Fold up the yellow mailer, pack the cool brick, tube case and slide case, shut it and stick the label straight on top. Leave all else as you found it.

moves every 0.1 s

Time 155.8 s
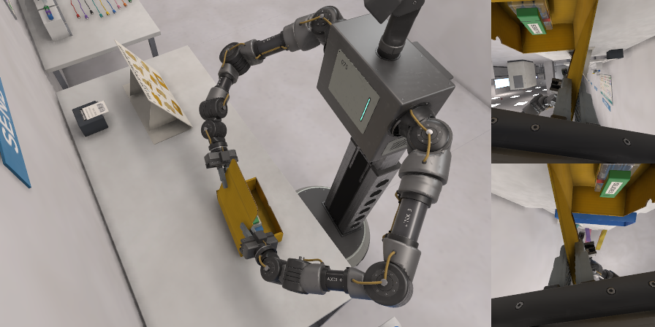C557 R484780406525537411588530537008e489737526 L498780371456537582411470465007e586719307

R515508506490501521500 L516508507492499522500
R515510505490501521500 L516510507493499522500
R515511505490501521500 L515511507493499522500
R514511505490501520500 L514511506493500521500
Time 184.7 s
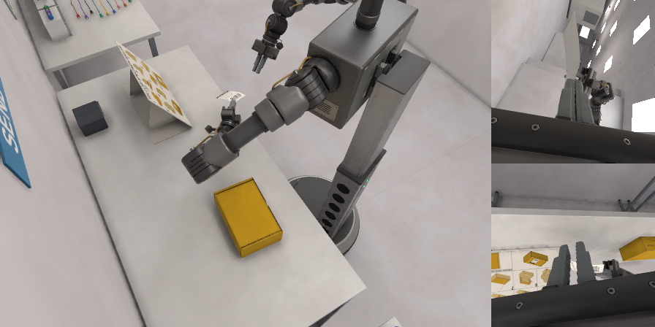C557 R510783557461577449579500439010e593720620 L487780510513507599490401508000e467729399

B500500526
L500500498 B500500534
R499500498 B500500542
R499500499500499500500 L500500499 B500500550
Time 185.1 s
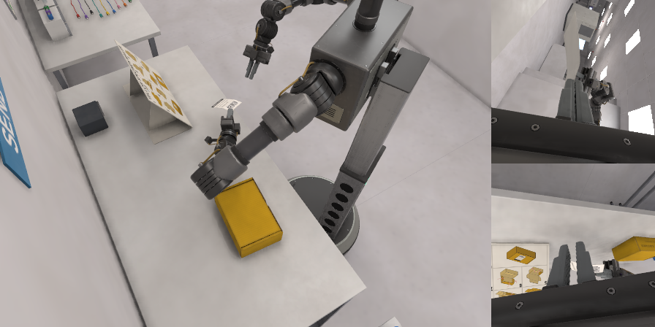C557 R502783548466577446585500447010e578720618 L484780499504507600489401507000e475729386

B500500556
L500500499 B500500562
B500500568
B500500573
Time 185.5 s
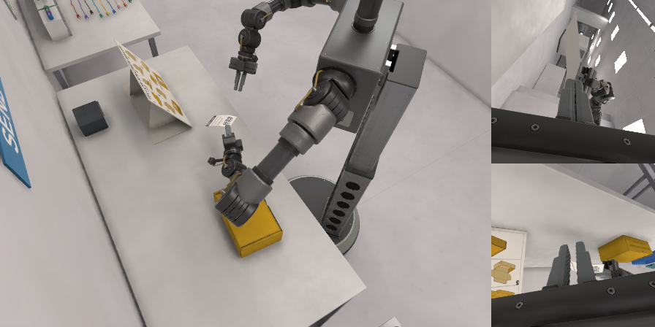C557 R489783526479577439594500467010e552720612 L482780473482507598487401505000e494729365

B500500577
B500500578
B500500579
B500500581
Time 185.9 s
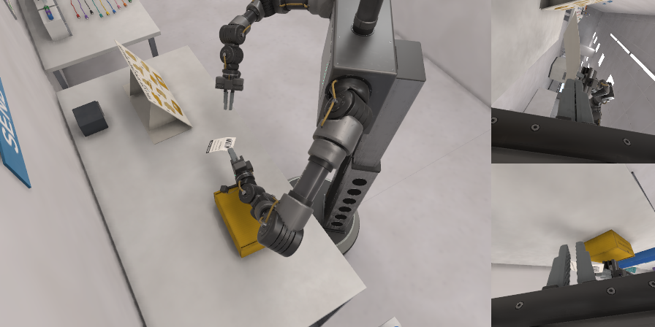C557 R480783498494577436600500491010e520720597 L486780445459507591487401501000e524729343

R501500499 B500500580
B500500579
B500500577
B500500574
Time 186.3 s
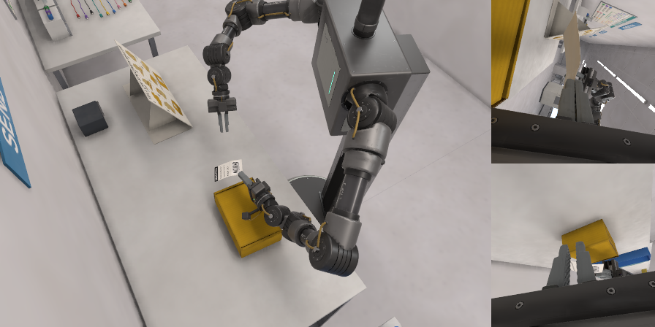C557 R479783469509577436599500515010e494720574 L496780419438507579487401498000e558729329

R500499501 B500500571
B500500565
B500500558
R500500501 B500500552
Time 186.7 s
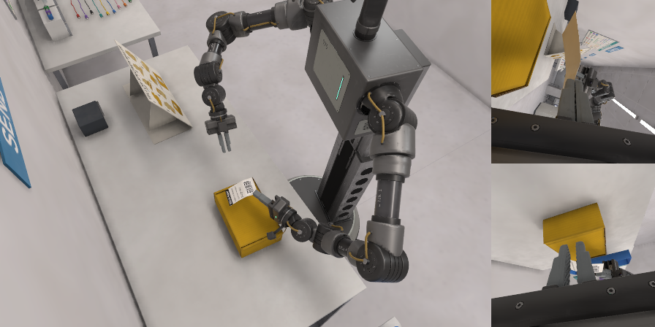C557 R482782448520577439595500532010e476720551 L508780402426507567487401496000e589729324

B500500546
B500500537
R500500501 B500500529
L499500501 B500500521
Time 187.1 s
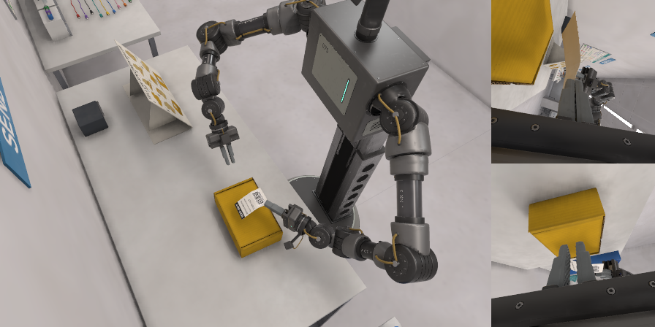C557 R486783433528577442590500544010e468720536 L518780391418507557488401494000e607729324

B500500513
R499500502 L499500502
hold
hold
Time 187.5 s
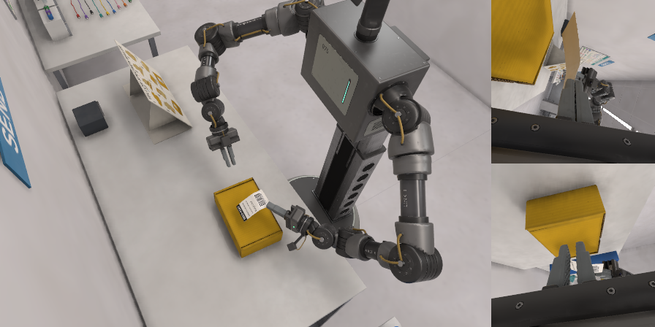C557 R487783432529577443589500545010e466720533 L519780390417507555488401494000e610729324

L500499500
hold
hold
L500500500
hold
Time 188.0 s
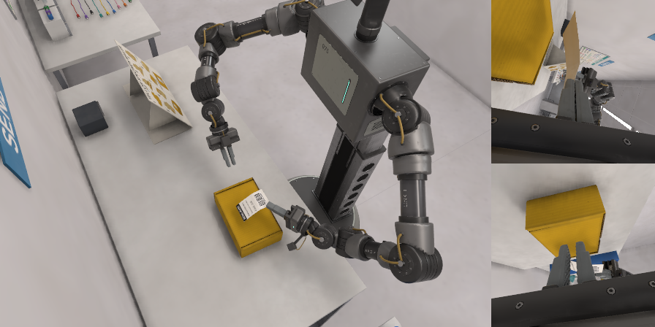C557 R487783432529577443589500545010e466720533 L519780390417507555488401494000e610729324

hold
R502501483 L492507504502500496500
R505503466500501500500 L485515508504500493500
R506503456 L488519506505500491500
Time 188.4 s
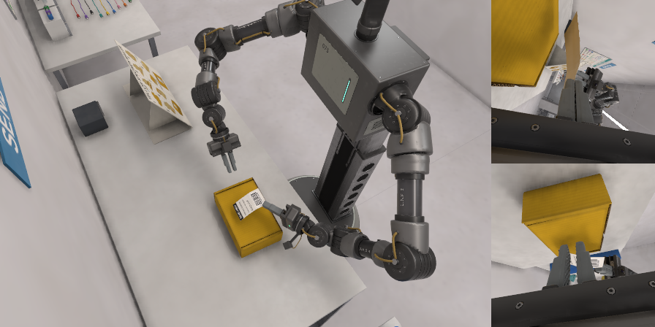C557 R488783424529576442589500545010e467721527 L515784393418510556482402490000e607731325

R505504456 L497521502504500490500
R506503457500501500500 L502520500504500491500
R507503459500502500500 L503518501504500492500
R507505460 L503516502503500492500
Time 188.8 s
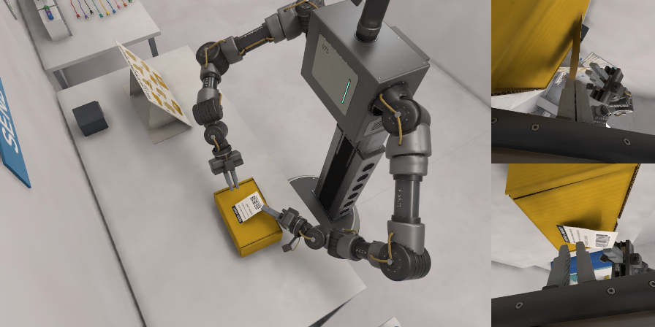C557 R490785406528577442590500543010e469723509 L515792393419516557470406485000e605733326

R507508461 L502514502503500493500
R508513466500501500500 L501509500
R509516472e512505472
R510517479 L501500500500500499500
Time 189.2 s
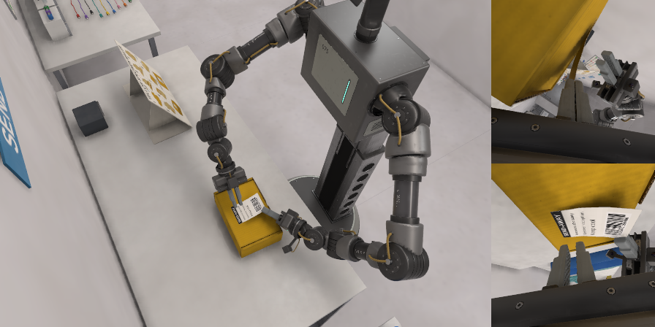C557 R494791392528577442590499543010e475725495 L516795393420519557465408482000e605734327

R508515483
R505509491 L500500501
R501503497
hold
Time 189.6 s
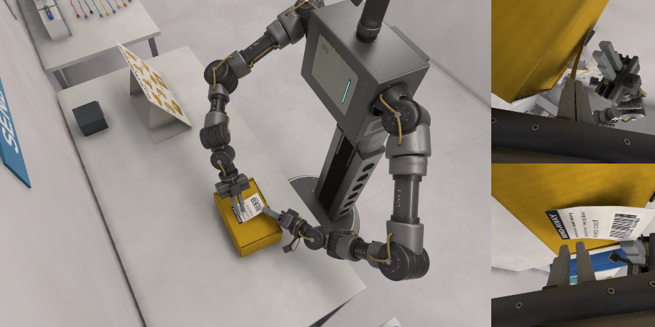C557 R496794389528577442590500543010e478727490 L516795393420520557465408482000e605734327

hold
R500500500
R500505500
R500515500
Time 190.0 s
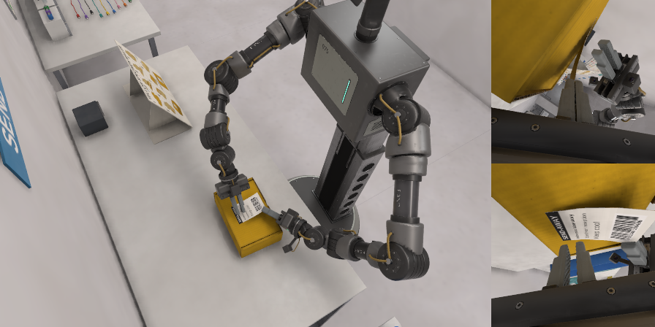C557 R496794389527577442591500543010e478727490 L516795393420520557465408482000e605734327

R500520500500500501500
R500517500
R499510500 L500499500500500500512
L501499500
